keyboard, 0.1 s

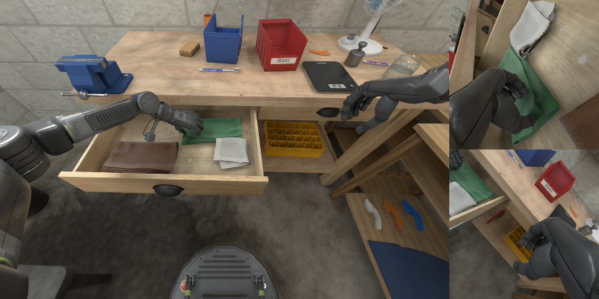R 317 288 293, -1 100 0, -29 0 96, 30, tips 15 24 125, 21 69 126, 4 69 126, -13 70 122, -27 72 109. L -141 518 464, 1 94 34, -100 0 2, 37, tips 15 -21 124, 21 -73 125, 4 -73 125, -13 -73 121, -27 -75 109. Base. Head 0 46. Camera 1270, 0 81 59, 100 0 0

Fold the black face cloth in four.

R> x1 L> a1 x1 index 0 1 0
